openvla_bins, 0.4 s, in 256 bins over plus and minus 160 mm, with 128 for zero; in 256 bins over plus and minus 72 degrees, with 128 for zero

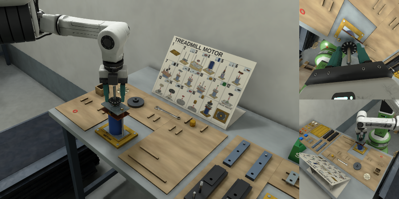R -127 -7 948, -3 84 55, 100 1 5, 46. Base. Camera 686, 3 -84 -55

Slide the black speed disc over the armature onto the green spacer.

128 128 128 128 128 128 155 128 128 128
